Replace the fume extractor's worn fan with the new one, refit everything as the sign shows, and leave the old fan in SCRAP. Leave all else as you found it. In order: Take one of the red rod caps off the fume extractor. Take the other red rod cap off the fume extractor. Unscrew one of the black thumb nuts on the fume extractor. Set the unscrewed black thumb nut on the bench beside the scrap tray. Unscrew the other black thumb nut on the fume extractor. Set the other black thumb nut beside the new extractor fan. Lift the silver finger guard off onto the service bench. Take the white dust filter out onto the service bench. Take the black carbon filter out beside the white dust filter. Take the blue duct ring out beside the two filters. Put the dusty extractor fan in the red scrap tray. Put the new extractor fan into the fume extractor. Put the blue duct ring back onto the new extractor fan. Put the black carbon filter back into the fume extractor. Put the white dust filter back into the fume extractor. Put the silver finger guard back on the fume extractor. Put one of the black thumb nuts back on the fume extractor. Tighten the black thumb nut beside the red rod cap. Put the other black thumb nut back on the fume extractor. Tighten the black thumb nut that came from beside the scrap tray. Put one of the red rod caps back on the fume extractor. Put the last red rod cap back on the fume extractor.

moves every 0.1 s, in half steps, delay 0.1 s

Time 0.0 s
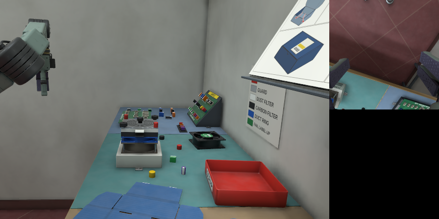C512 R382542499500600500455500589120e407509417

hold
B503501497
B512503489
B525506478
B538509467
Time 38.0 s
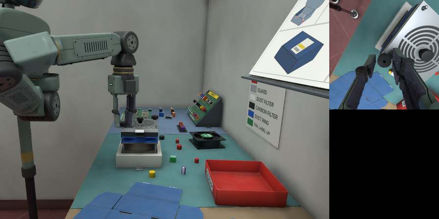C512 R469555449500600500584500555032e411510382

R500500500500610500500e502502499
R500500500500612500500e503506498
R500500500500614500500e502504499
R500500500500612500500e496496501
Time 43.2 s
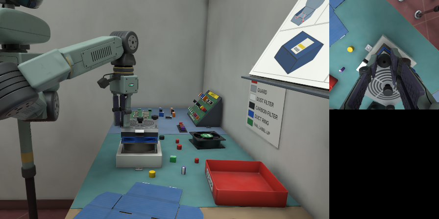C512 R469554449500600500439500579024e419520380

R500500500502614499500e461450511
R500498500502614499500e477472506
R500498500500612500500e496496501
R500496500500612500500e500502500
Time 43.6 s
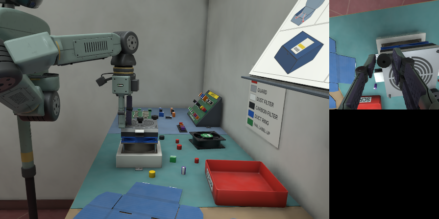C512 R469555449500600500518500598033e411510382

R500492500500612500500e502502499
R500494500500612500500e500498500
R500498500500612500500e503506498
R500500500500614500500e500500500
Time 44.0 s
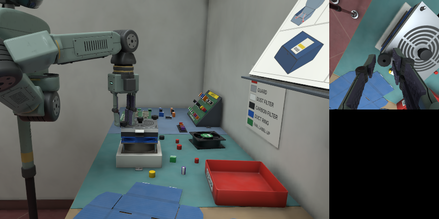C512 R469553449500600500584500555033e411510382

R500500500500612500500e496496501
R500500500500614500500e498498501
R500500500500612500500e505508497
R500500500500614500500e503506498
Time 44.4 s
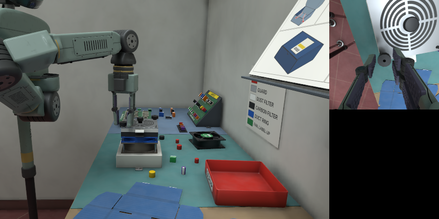C512 R469554449500600500597500476033e411510382

R500500500500614500500e496496501
R500500500500612500500e498498501
R500500500500614500500e502502499
R500500500500612500500e503504498
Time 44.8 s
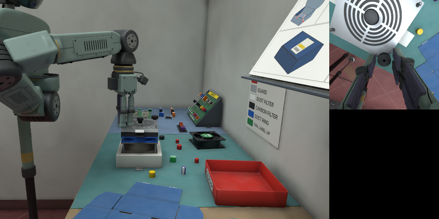C512 R469553449500600500547500412033e411510382

R500500500500614500500e500500500
R500500500500614500500e504506499
R500500500500612500500e500500500
R500500500500614500500e497494502
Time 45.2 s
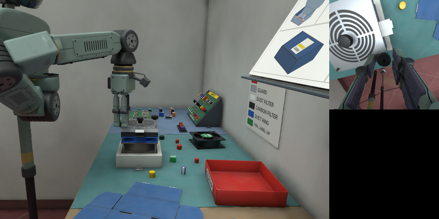C512 R469553449500600500469500405033e411510382

R500500500500614500500e497494502
R500500500500616500500e498498501
R500500500500600500485e506508498
R500500500500524500500e523532491
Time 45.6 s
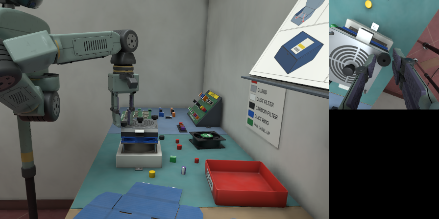C512 R469553449500600500409500458033e411510382

R500500500500440500500
R500502500500398500500e524534493
R500502500500390500500e504506499
R500502500498386501500e500498500
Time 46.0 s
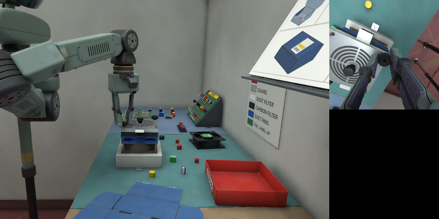C512 R469553449500600500419501442024e416517380

R499502498498388501492e504504499
R499502498500390500500e504508499
R499502498500390500500e500502500
R499502498500390500500e498498501
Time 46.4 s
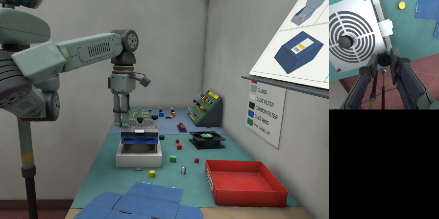C512 R469553449500600500486500401023e416517380

R499502498500390500500e500502500
R499502498500390500500e498498501
R502502499500390500500e497498500
R502502499500388500500e496494501
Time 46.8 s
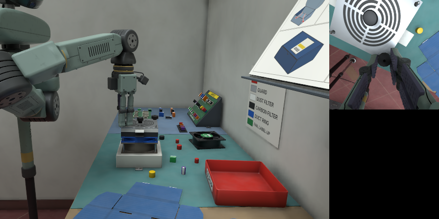C512 R469553449500600500561500421023e416517380

R502502499500390500500e497498500
R502502499500392500500e502504499
R502502499500392500500e503506498
R502502499500390500500e500500500
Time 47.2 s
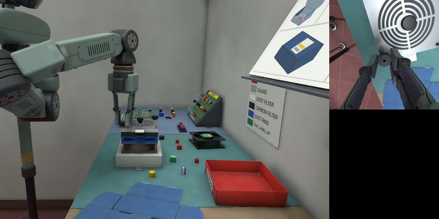C512 R469553449500600500599500490023e416517380

R502502499500390500500e498498501
R502502499500390500500e502504499
R502502499500390500500e504506499
R501502502500388500500e502502499
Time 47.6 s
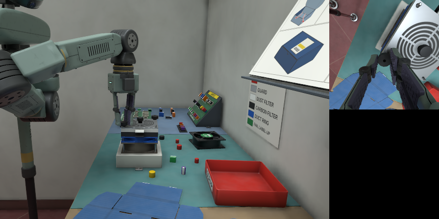C512 R469553449500600500577500564023e416517380

R501502502500390500500e500498500
R500502500500388500500e494492502
R500502500500390500500e502504499
R500502500500388500500e504506499
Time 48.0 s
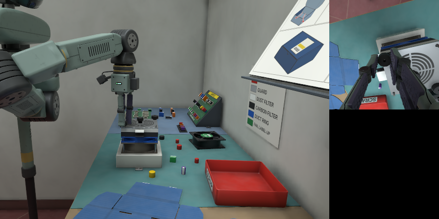C512 R469553449500600500507500600023e416517380

R501502502500394500500e515520497
R500498500500420500500
R500494500500446500500
R500494500500474500500
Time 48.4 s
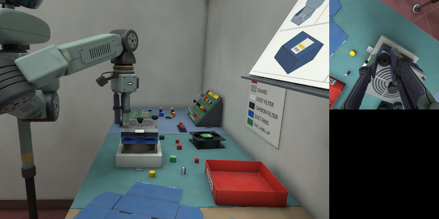C512 R469553449500600500439500580023e419521380

R500496500
hold
hold
R500482500
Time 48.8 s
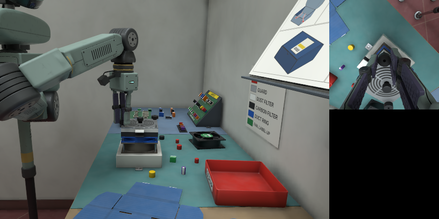C512 R469552449500600500431500572023e421523380

R503464498500508500500
R520466491500538500500e488456511
R539478479500572500500e478444513
R552494473500592500500e476444515
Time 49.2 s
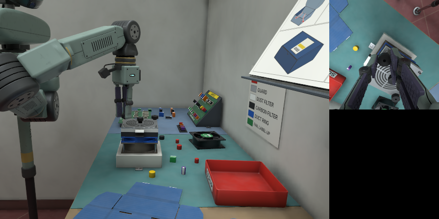C512 R472546448500600500445500584023e420518381

R552504473500596500500e485460513
R554510472499598498500e501482509
R554510472499598498500e507490507
R554512472499600498500e518502504
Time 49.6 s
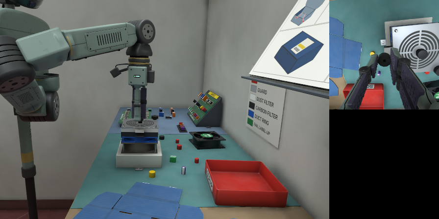C512 R483547442499600500513500599023e417509384

R552514473499596498500e516498506
R552520473499596498500e515494507
R554526472499598498500e520504503
R554534472500598497500e521506505
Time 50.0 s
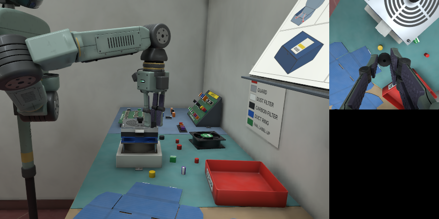C512 R494551436499600500574501567023e421508385

R552538473502598499500e519504506
R552540473500598500500e526518501
R552542473499598498500e528518502
R552544473499598498500e526512506
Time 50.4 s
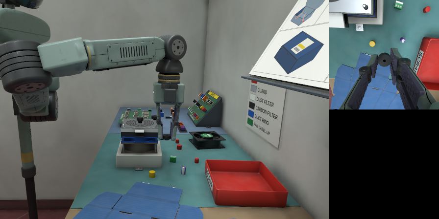C512 R505559430499600500600501500023e427511386

R551542471499596498500e530524504
R554544472500598500500e532526504
R552546473500596500500e530516508
R549556475499594498500e527510510
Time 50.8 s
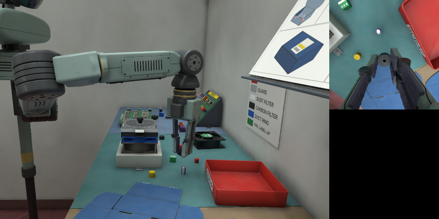C512 R516568424499600501576501435023e433515387

R541568478499580498500
R525570487499548498500
R509564496
R502546499499502498500
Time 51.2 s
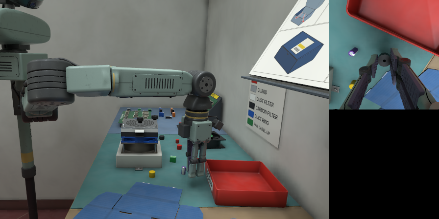C512 R524582420500600500538500408023e439519389

R498532501
R500514500
R500504500
hold
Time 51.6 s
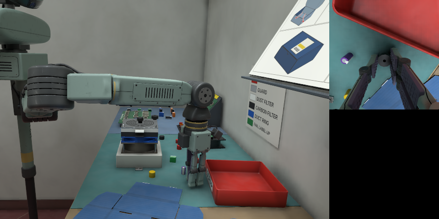C512 R524588420500600500538500408023e439522388

hold
R500502500500500500517
hold
hold
hold
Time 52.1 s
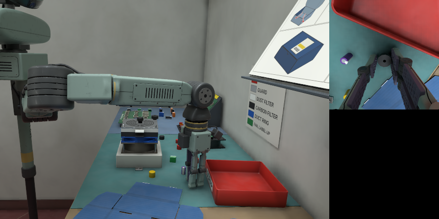C512 R524588420500600500538500408031e439522388

hold
hold
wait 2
R500482500
R498460501500502500500
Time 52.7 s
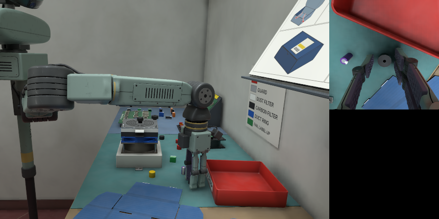C512 R524588420500600500538500408041e439522388

R496432508500508500500
R491418519500516500496
R479416539500538500500e496474508
R469424559500558500500e495478506
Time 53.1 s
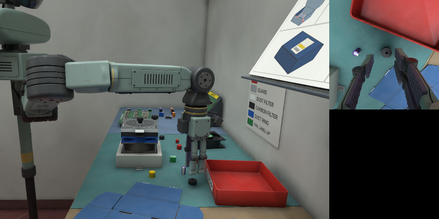C512 R523575422500600500533500405040e438516390

R464432570500568500500e497484507
R460432575501572502500e499474513
R459438573501572502500e505478514
R458438576501574502500e507474517
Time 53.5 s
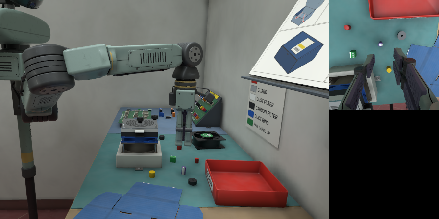C512 R515560435501600500488500401037e437511391

R459450581501576502500e512482516
R455460586501582502500e516486518
R452470591501588502500e524494520
R453478590500588500500e523490523
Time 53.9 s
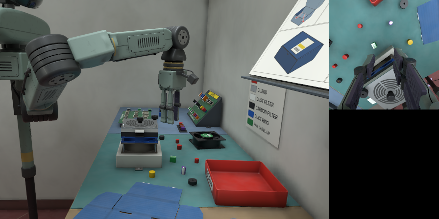C512 R506549452500600500436500423037e439506395

R453482592500590500500e529490526
R454482584501584502500e523482528
R465486564501566502500e519486523
R475492545501544502500e517496517
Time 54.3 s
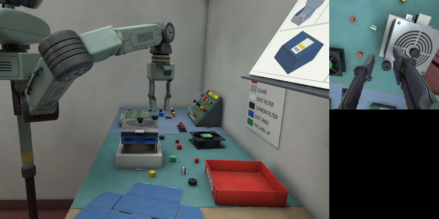C512 R496544471500600499403500476037e444503400

R489496523503522500500e513506508
hold
R500500500500502500500
hold
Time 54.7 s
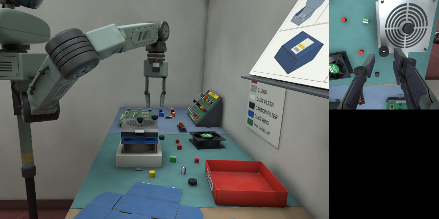C512 R493543477500600500400500497037e447503403

hold
R502514499
R503530500
R503542500
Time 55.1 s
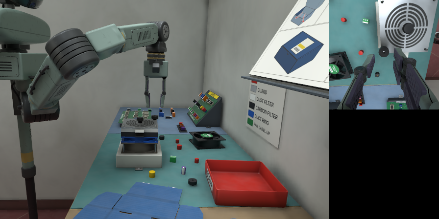C512 R493544477500600500400500497037e447503403

R502546499
R500540500
R500528500
R500514500
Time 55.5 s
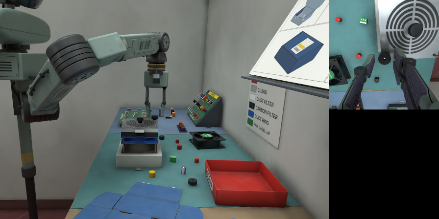C512 R494553477500600500400500497037e447506401

hold
hold
R500500500500500500478
hold
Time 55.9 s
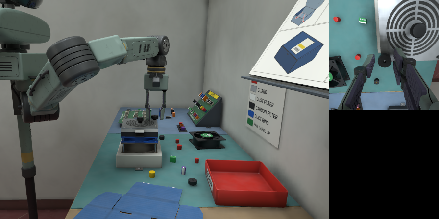C512 R494555477500600500400500497037e448507401

hold
hold
hold
hold
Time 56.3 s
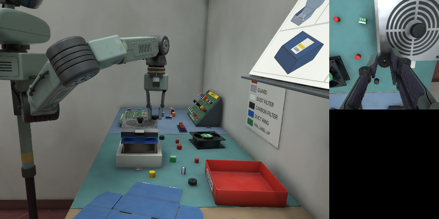C512 R493555477500600500400500497024e448507401

hold
hold
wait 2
R500498500500488500500
R500498500500476500500
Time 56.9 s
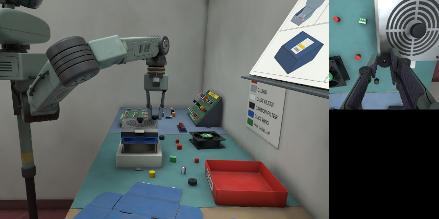C512 R493555477500600500400500497023e448507401

R500498500500466500500
R500498500500458500500e515526497
R500498500500448500500
R500498500500438500500
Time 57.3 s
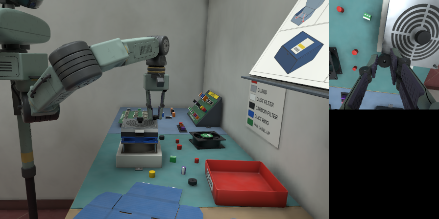C512 R493555477500600500403500474023e450511400

R500498500500424500500
R500498500500410500500
R500498500500400500500e507514500
R500498500500396500500e497494500
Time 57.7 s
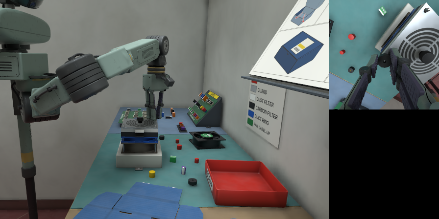C512 R493555477500600500431500428023e453518400

R500498500500392500500e497496500
R502498499500394500500e500500500
R502500499500394500500e502504499
R502500499500394500500e496492501
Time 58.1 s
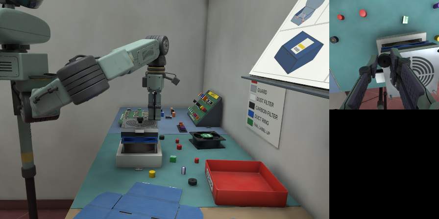C512 R493555477500600500500500400023e453518400

R502500499500394500500e500502500
R502500499500394500500e498496501
R502500499500392500500e500500500
R503500498500392500500e497496500
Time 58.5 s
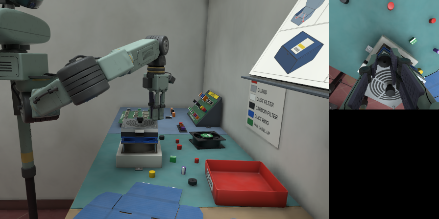C512 R493555478500600500570500429023e453517400

R503500498500396500500e503504500
R503500498500392500500e500498500
R503500498500394500500e503504500
R504500499500396500500e500500500
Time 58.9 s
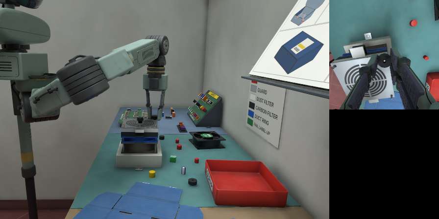C512 R493555477500600500600500499023e453517400

R504500499500394500500e497494500
R504500499500392500500e500498500
R504500499500394500500e500500500
R504500499500394500500e501500502
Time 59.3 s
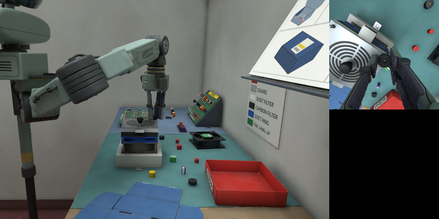C512 R493555477500600500572500570023e453517400

R503500500500394500500e497494500
R503500500502394499500e503504500
R503500500502394499500e498496501
R503500500502392499500e504506502
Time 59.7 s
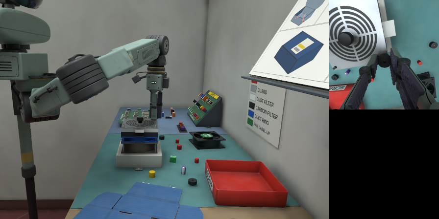C512 R493555477500600500503500600023e453517400

R503500500502392499500e510516503
R503500500502402499500e504506502
R501500502502438499500
R501500502502474499500
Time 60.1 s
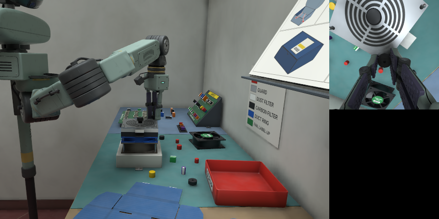C512 R493555477500600500434500575023e454519400

hold
hold
R501500502500546500510
R501500502500590500509
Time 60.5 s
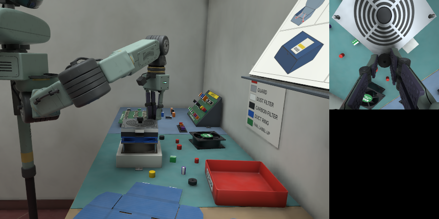C512 R493555477500600500426500567023e454519400

R501500502500612500500e470444502
R500500500500612500500e471452501
R499500498500612500500e486478500
R500500500500610500500e499500498
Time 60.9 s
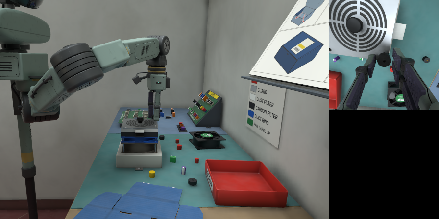C512 R494555477500600500488500599032e449510401

R500500500500612500500e497496500
R500500500500610500500e502502499
R500500500500610500500e499500498
R500500500500610500500e500502500
